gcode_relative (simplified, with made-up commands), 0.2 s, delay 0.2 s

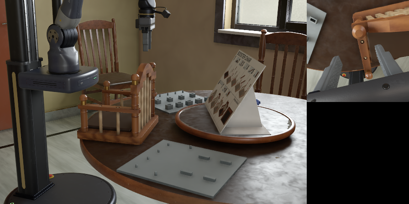R 518 -83 321, 0 0 -100, 19 -98 0, 59. Base. Camera 1094 -1568 535, -33 90 -27, 94 35 1

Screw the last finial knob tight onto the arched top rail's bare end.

G91 G1 X-31.6 Y5.7 Z20.8 A-0.1 B-0.2 C0.0 S60.1
